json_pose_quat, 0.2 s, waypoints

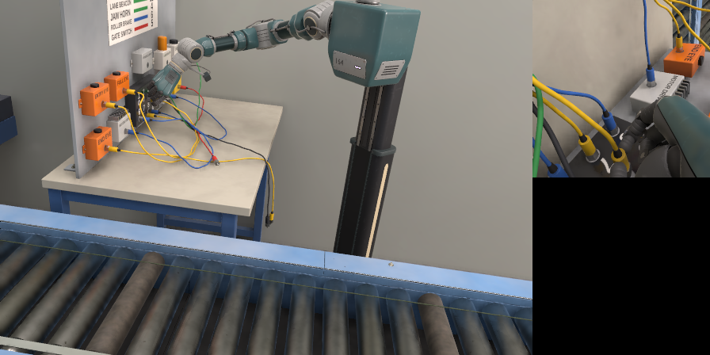R 480 -533 973, 34 -62 -71, 63 71 -31, 3, tips 18 33 107, 18 58 109, 6 45 62, -11 43 55, -22 42 51. Base. Camera 1139 989 1486, -56 -71 -43, -81 58 9
{"arm": {"position": [0.480, -0.533, 0.973], "rotation": [0.275, 0.274, 0.883, -0.264], "gripper": 0.003, "thumb": [0.018, 0.033, 0.107], "index": [0.018, 0.058, 0.109], "middle": [0.006, 0.045, 0.062], "ring": [-0.011, 0.043, 0.055], "little": [-0.022, 0.042, 0.051]}, "base": [0.000, 0.000, 0.000]}

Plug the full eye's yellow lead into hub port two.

{"arm": {"position": [0.480, -0.533, 0.974], "rotation": [0.274, 0.274, 0.883, -0.263], "gripper": 0.001, "thumb": [0.019, 0.051, 0.096], "index": [0.022, 0.040, 0.097], "middle": [0.007, 0.045, 0.062], "little": [-0.022, 0.041, 0.051]}}
